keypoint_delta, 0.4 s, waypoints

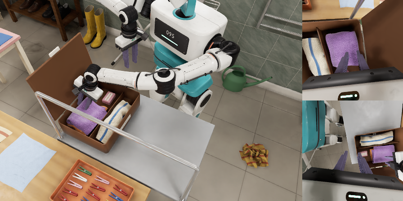R -70 793 838, 0 100 0, -70 0 -71, 41. L -304 949 690, -35 94 5, -83 -33 45, 32. Base. Camera 1066, 3 79 61, 100 -4 0

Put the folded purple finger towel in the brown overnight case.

R500500500499500500499500500 L549435482531517499536504500 B500500500
